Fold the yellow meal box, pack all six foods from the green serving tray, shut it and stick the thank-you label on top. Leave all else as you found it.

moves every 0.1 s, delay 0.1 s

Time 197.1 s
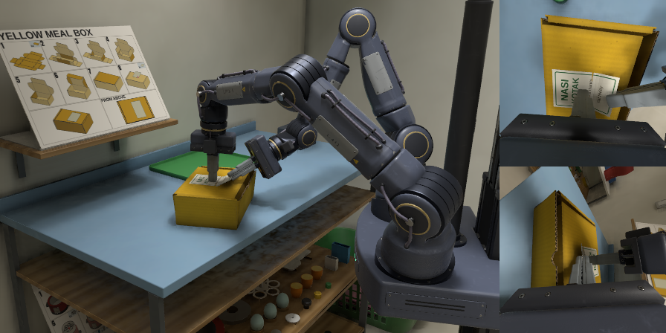C518 R486610563417542463452412508000e570516593 L475614565497600501599503483000e524539504

R501499499500500500516
hold
hold
hold
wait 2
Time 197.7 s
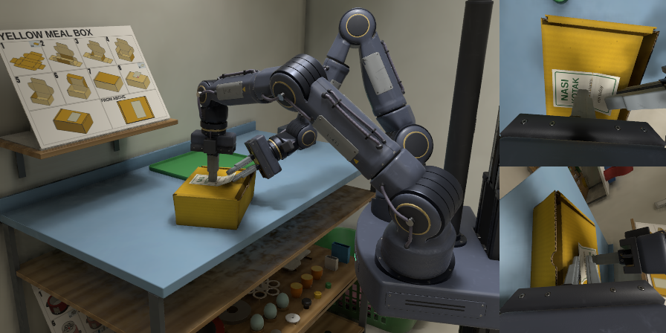C518 R485610563417541463453412508016e570516593 L475614565497600501599504483000e524539504

R504500500
R511497503
R519492509
R522486521
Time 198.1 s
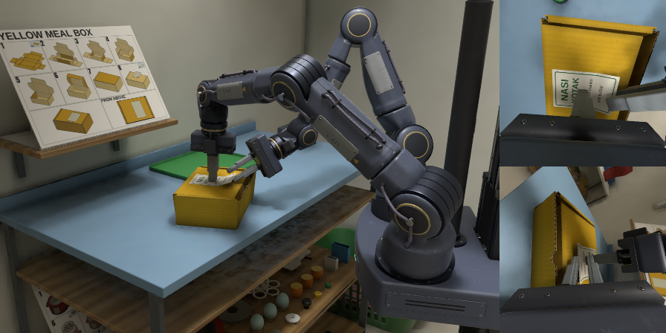C518 R487609564417542463453412508016e572516594 L475614565497600501599504483000e524539504

R522483531 L501503499
R522480539 L501498499
R521481541 L501493499
R520480542 L501492499
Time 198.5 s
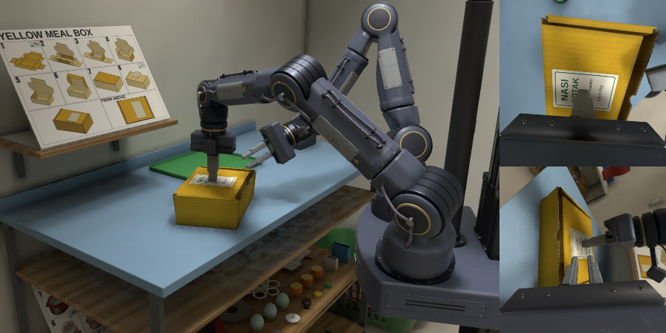C518 R497602577417542463452412508016e589513601 L475614565497600500599503483000e524539504

R520480542
R520481542
R519483539
R513489524
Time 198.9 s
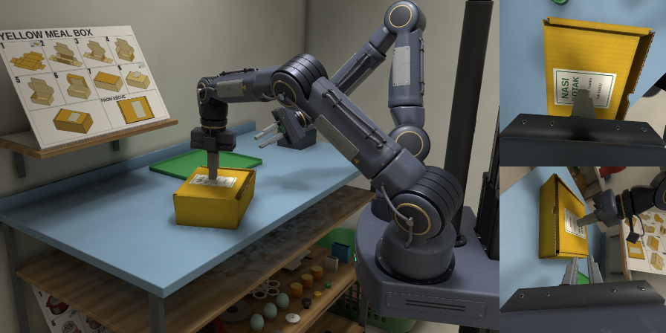C518 R506594596417542463452412508016e605512601 L475612565497600500599503483000e524539504

hold
R500499499
hold
R500499498500500500540 L501499499500500501540
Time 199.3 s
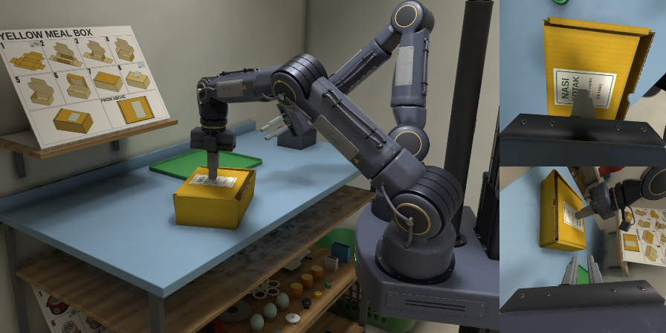C518 R509591602417542463452413508016e609511601 L475612565497600500599503483000e524539504

R501499498500500500540 L501499499500500500540
R501499498500500500540 L501499498500500500540
R501500499500500500538 L501500498500500500540
L501499499500500500540
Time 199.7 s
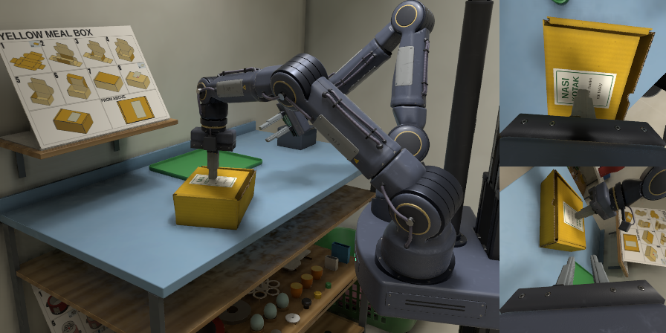C518 R509591602417542463452413508036e609511601 L475612565497600500599503483000e524539504

L501499499500500500540
R500499499 L501499499500500500540
L500499499500500500530
hold
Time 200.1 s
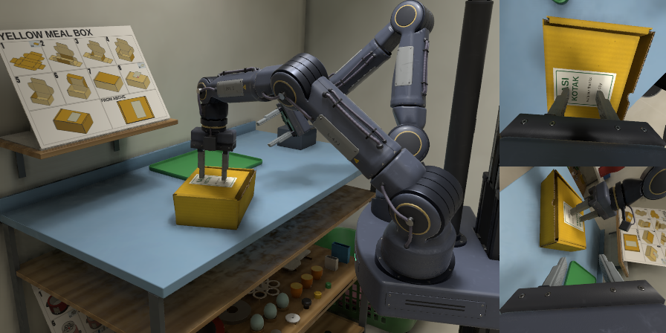C518 R509591602417542463452413508060e608511601 L475612565497600500599503483057e524539504

hold
L501500499
L501505499
L501510499
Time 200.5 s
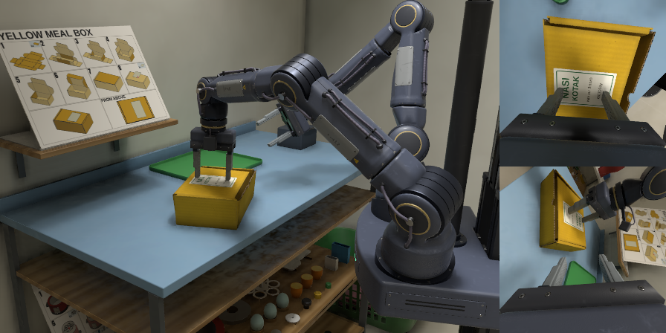C518 R509591602417542463452413508060e608511601 L475612565497600500599503483072e524539504

L501508499
L501505499
hold
L501503499
L501491498
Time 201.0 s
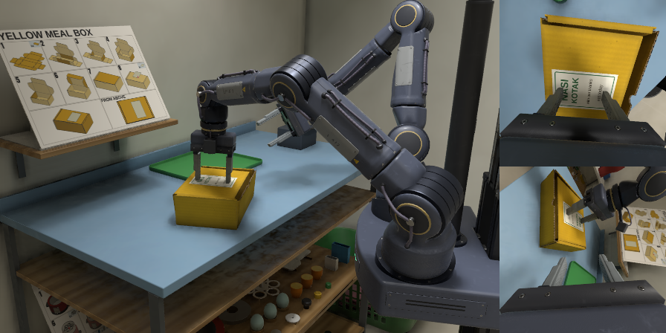C518 R509591602417542463452413508060e608511601 L475614565497600500599503483072e523539504

L501477496500499501500
L504468486501496502500
L507469473502492504500
L509475462503488505500
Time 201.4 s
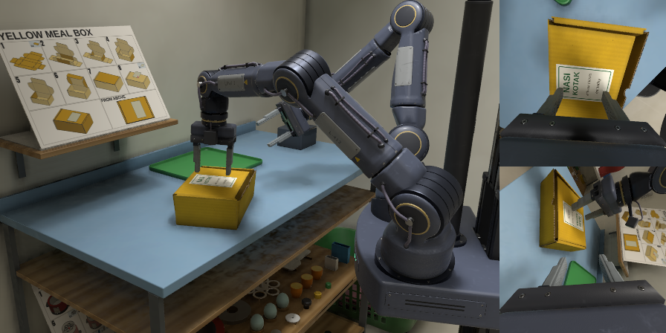C518 R509591603417542463452413508060e608512601 L475606563496600500599504486072e526535501

L511480456503487505500
R501499499 L511481452503486505500
L511482451503485506500
L511482451503485506500
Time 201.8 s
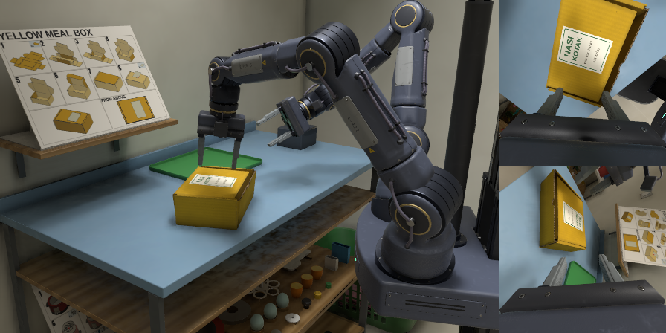C518 R509591602417542463452413508060e608511601 L479596544487599503599513505072e536521484

L511482452503486505500
L512482452503486505500
L511484456502487505500
L507490473501492503500
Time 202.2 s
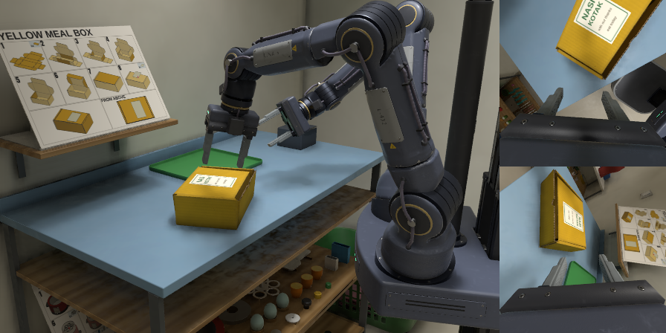C518 R509591602417542463452413508060e608511601 L484589523477597505594521528072e551513466

hold
hold
L500499501500500500500
hold
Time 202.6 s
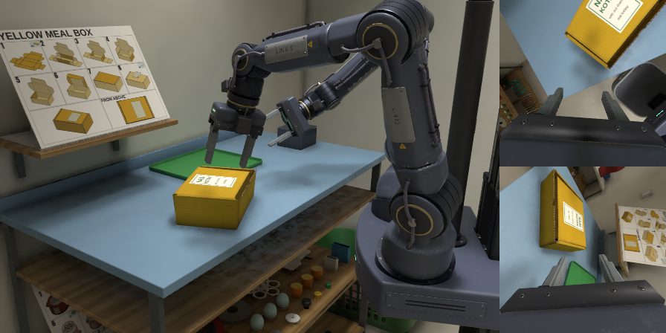C518 R509591602417542463452413508060e608512601 L485586516474597504591523535072e556512462

hold
hold
hold
hold
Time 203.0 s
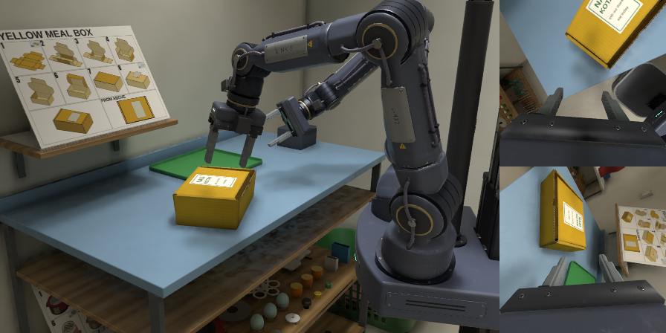C518 R509591602417542463452413508060e608511601 L485586516474597504591523535072e556512462

hold
hold
hold
hold
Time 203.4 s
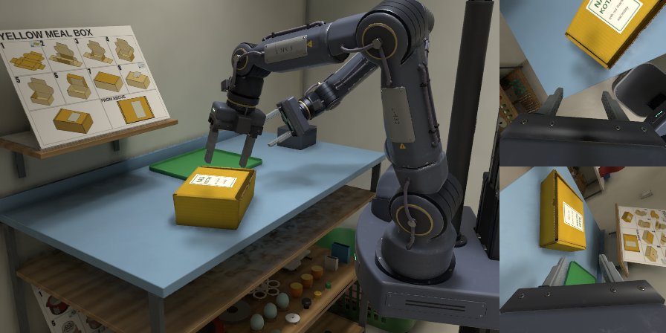C518 R509591602417542463452413508060e608511601 L485586516474597504591523535072e556512462

done
